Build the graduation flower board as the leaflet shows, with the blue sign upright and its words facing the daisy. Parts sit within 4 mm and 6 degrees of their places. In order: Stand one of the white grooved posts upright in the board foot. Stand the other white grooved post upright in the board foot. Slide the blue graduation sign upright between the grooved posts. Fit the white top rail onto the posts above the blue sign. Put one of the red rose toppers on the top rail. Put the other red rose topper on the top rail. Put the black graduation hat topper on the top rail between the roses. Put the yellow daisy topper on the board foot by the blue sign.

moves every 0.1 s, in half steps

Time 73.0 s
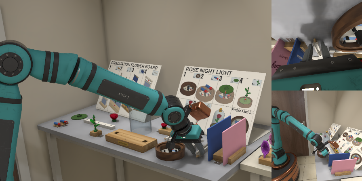C514 R548647564542585530422517560028

hold
R498496499500500500472
hold
R498498499
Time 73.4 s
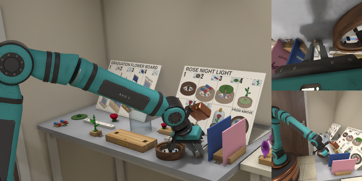C514 R549648564542585530422517560018

hold
hold
hold
R494462499497496501500
R487428499492490502500
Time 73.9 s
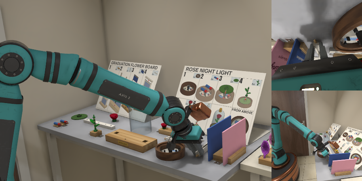C514 R548647564542586530422517560017

R469394498477472503500
R451386496462456505500
R434390505448446506500
R423400517438446507500
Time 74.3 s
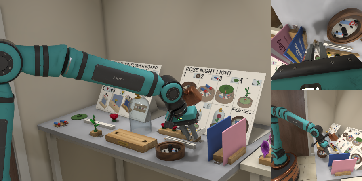C514 R542629563534591522411525538017

R416412531431448503500
R414420542427450501500
R413426548425452497500
R412432554425452497500
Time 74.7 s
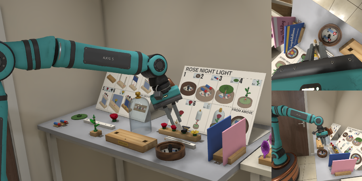C514 R528615569531595492405531497017

R411434559424454494500
R412436562424454494500
R413440564423456492500
R414446565423456492500
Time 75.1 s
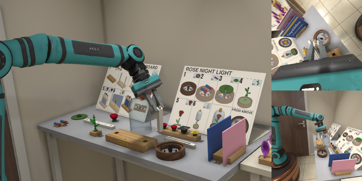C514 R513605579541583462412524458017

R418464567422460491500
R424486564425464490500
R442516549439474489500
R462536533457484490500
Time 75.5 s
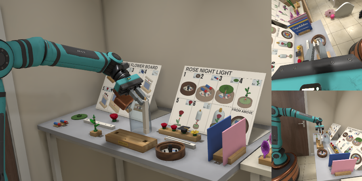C514 R500601590556558441426505433017

R481534516
R491520507489498498500
hold
R498500499500500500500
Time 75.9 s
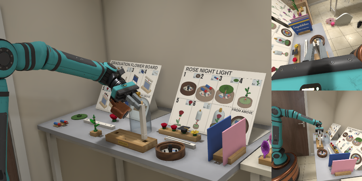C514 R498606592560550437428500431017

hold
hold
R502500497
R502504497500498500500
R502508497
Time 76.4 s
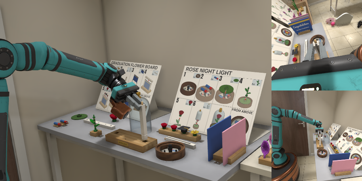C514 R498607592560550438428500431017

R499510497
R499510497
R499510497
R499510497
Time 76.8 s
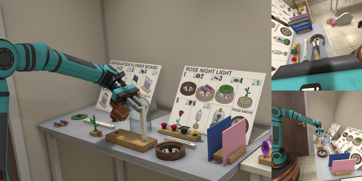C514 R498609592560550438428500430017

R500510500
R500508500
hold
hold
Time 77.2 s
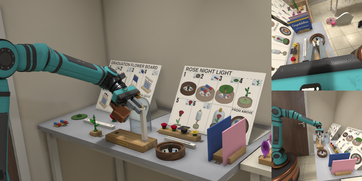C514 R498610592560550438428500430017

hold
hold
hold
R499498497
R500498496
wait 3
R499506497
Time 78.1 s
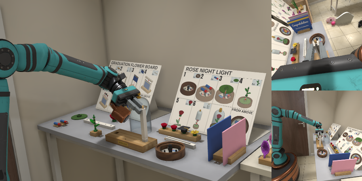C514 R498610592560551438428500430017

R499514497
R499520497
R499520497
R499514497
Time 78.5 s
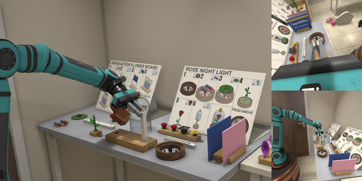C514 R498614592560551438428500430017

hold
hold
hold
R501504498500500500519
hold
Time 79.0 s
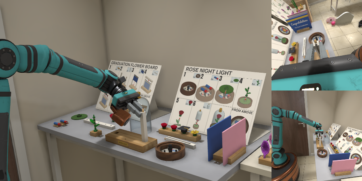C514 R498614592560550438428500430018

hold
hold
R489488507
R474476524
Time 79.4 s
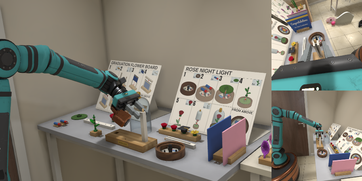C514 R498615592560550438428500430036

R467454532505500508500
R470432526510500518500
R500430507523500532500
R541446485537500548500
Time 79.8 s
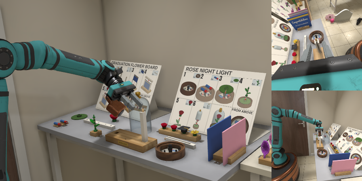C514 R494605597556558441428498430036

R580476471549502558500
R602502470556502562500
R606530479557504557500
R599556494555504549500
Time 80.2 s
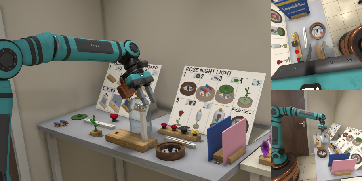C514 R509604593529588463429494430036

R588580508550506541500
R577596520543506533500
R564606529538506525500
R556612536534506521500
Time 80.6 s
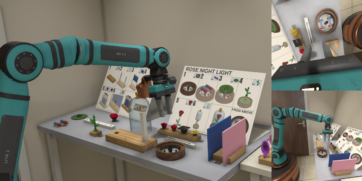C514 R523620596506599488428496431036

R543592530527506514500
R524556519516504508500
R508520507
R499502502
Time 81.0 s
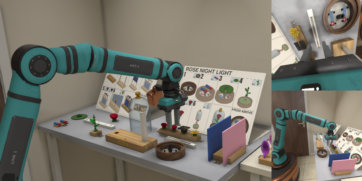C514 R529632599500600500426500433036

hold
hold
hold
hold
R495496501
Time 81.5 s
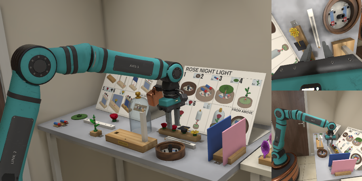C514 R529632599500600500426500433036

hold
hold
hold
hold
R498530499
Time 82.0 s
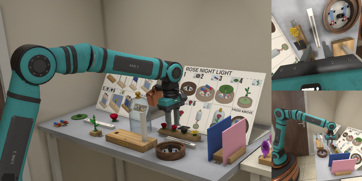C514 R529632600500600500426500433036

R499562497
R498578496
R499568497
R497554498
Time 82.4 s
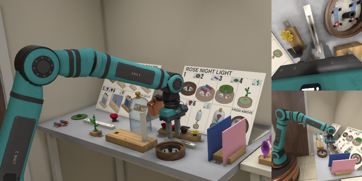C514 R529645599500600500426500433036

R498544499
R498528499
R498512499
hold
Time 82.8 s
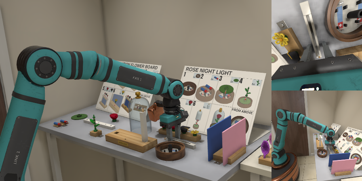C514 R529650599500600500426500433036

R497498501500500500464
hold
hold
hold
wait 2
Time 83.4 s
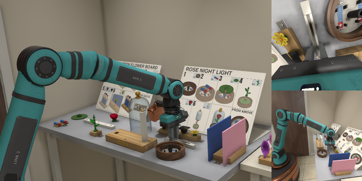C514 R528650599500600500426500433017

R498460496503500499500
R496424491508504498500
R489388479522512499500
R480378467537520501500
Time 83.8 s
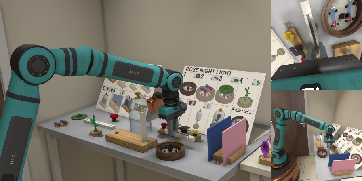C514 R528638597500600507423505436017

R464376462547524507500
R445378463553526513500
R427382466557526522500
R416386469558526528500
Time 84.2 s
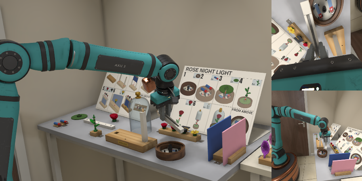C514 R518617591495592538414515452017

R405392476561526534500
R394402483565526539500
R382422499570522542500
R372446515573520546500
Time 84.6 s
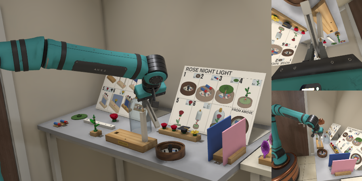C514 R500601589485568571405510471017

R369476536575514547500
R371502551573510546500
R386526567572504539500
R402544574569500529500
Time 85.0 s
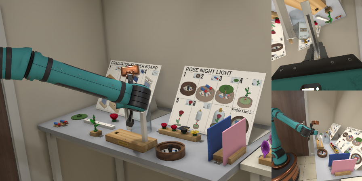C514 R480602598478527593403496478017

R431558573559496514500
R454566566547494503500
R476562548532494498500
R488552528517496499500
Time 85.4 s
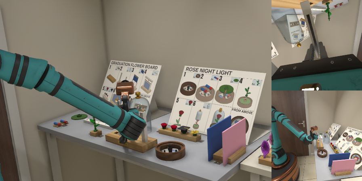C514 R473613608475501597403499475017

R491532511507498500500
hold
hold
hold
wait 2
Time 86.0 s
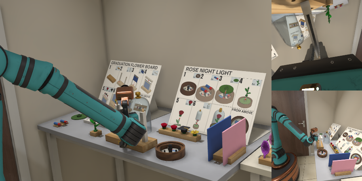C514 R472615609474500597403500474017

R498500499500500500525
hold
hold
hold
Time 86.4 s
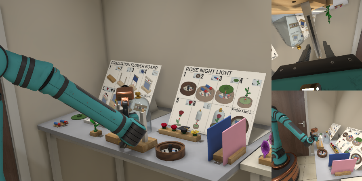C514 R472616609474500597403500474042

R497498501496500500500
R497502505472500492500
R496508507444500485500
R495510504425500478500
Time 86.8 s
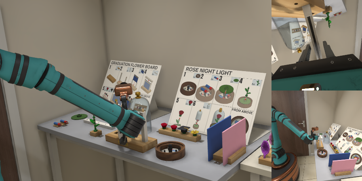C514 R472617610474519595404499474042

R497512501417500476500
R501510498415500475500
R502508497415500475500
R503506495415502475500
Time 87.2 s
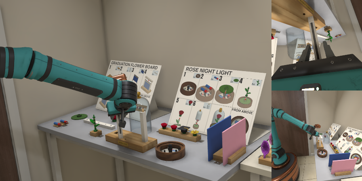C514 R471620610479566572404499473042

R502504492415502475500
R503502490415502475500
R503500488414500476500
R503498488414500476500
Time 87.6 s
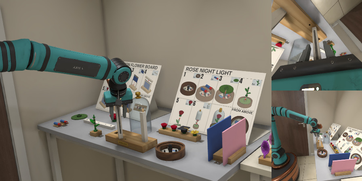C514 R472620608491595531404499474042

R504496486420500478500
R503494490443500482500
hold
hold
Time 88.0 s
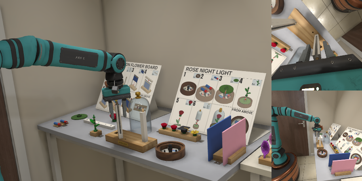C514 R473620607500600501404500474042

R499498497497500501500
R499500497
hold
R499498497500500500460
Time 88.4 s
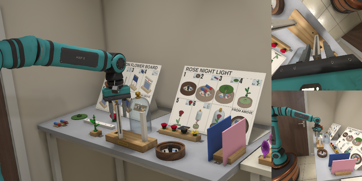C514 R473620607500600500403500474042

R498498499500500500460
R498498499500500500468
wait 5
R499498497
hold
hold
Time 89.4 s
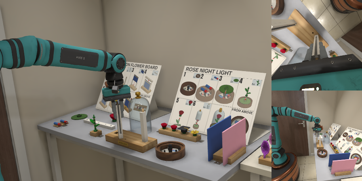C514 R473620607500600500403500474018

R496472511500488500500
R488450528500472500500
R479454555500448500500
R472480574500432500500
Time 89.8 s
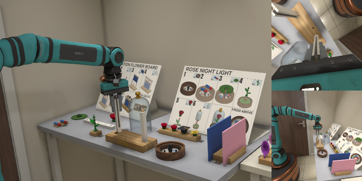C514 R470614613500600500410500455018

R471512576500430500500
R476528563500442500500
R485524537502464501500
hold
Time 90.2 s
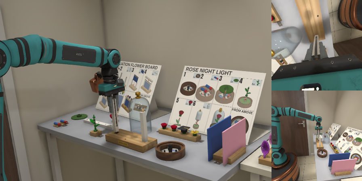C514 R467618623500600500429500430018

hold
hold
hold
R500500500
R500504500501500498500
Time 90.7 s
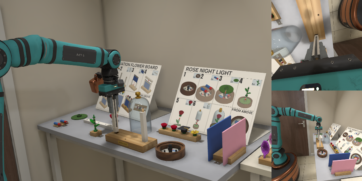C514 R467618623499600500429500429018

R500508500
R501510498
R499512497
R499514497
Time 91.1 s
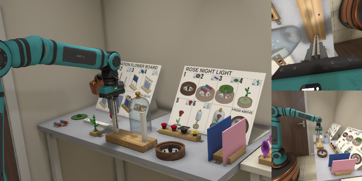C514 R467620623500600500429500429018

hold
hold
hold
hold
R498506499
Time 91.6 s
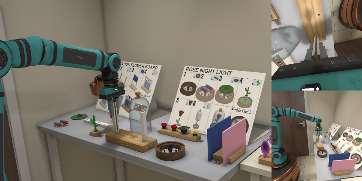C514 R467622623500600500429500429018

R498514499
R498520499
R498520499
R498514499
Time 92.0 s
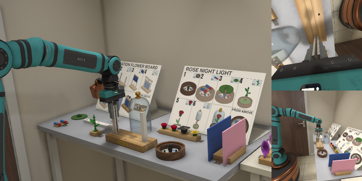C514 R467625623500600500429500429018

hold
hold
R500502500500500500524
hold
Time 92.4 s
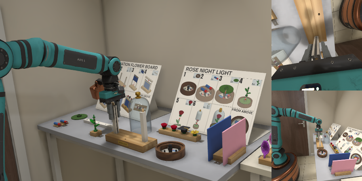C514 R467626623500600500429500429040

hold
R499496497
R499492497
R499468497
R499440497502500501488
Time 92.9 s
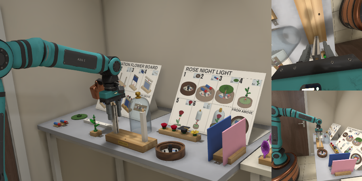C514 R467625623500600500429500429042

R499410497
R506394494500504500500
R531398479500514500500
R563416461500528500500
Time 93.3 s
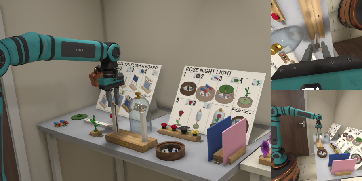C514 R468609623500600501428501431030

R592444443500540500500
R608466432500548500500
R616482427500552500500
R619490426498554499500
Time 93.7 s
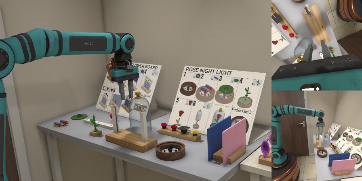C514 R486601612500600501412500452030

R620496427498554499500
R620498427498552499500
R620498425498552499500
R620498425498552499500
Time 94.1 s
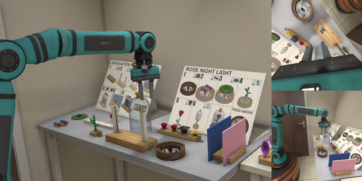C514 R506601600499600501402500482030

R619498426498554499500
R620498427498554499500
R620498427499554497500
R620500427499552497500
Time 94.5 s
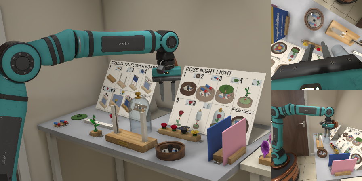C514 R527601588499600500401499514030

R619500426499552497500
R618500428498552499500
R618498428498552499500
R619498429498552499500
